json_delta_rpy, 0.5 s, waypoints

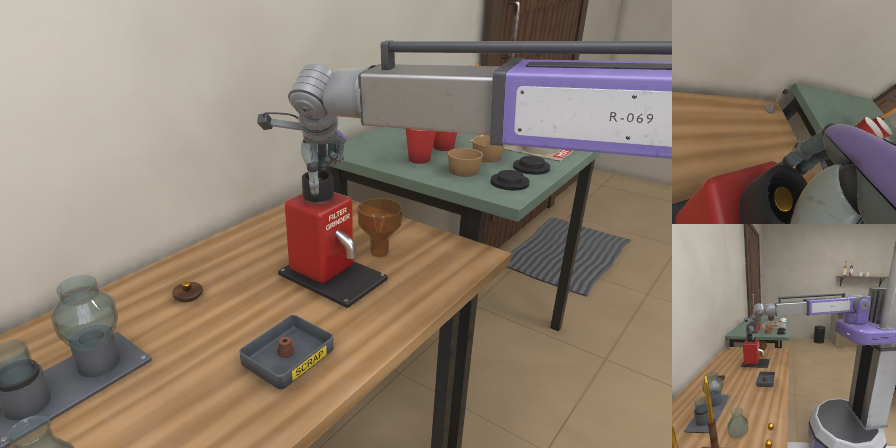R 765 -102 206, 0 0 -100, 44 -90 0, 53, tips 16 13 122, 24 80 123, 7 82 123, -8 28 64, -17 31 56. Base. Camera 240 734 620, 45 -77 -46, -87 -49 -3

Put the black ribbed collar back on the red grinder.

{"arm": {"position": {"x": -1.7, "y": -0.8, "z": -1.1}, "rotation": {"roll": -0.4, "pitch": 0.1, "yaw": -63.9}, "grip": 0.41, "thumb": {"thumb_x": 0.2, "thumb_y": 4.7, "thumb_z": 0.1}, "index": {"index_x": -1.0, "index_y": -3.1, "index_z": 0.0}, "middle": {"middle_x": 0.0, "middle_y": -3.5, "middle_z": -0.1}, "ring": {"ring_x": -0.3, "ring_y": 0.2, "ring_z": -1.4}, "little": {"little_x": 0.8, "little_y": 0.1, "little_z": 0.6}}, "base": {"forward": -0.1, "left": 0.0, "turn_left": 0.0}}
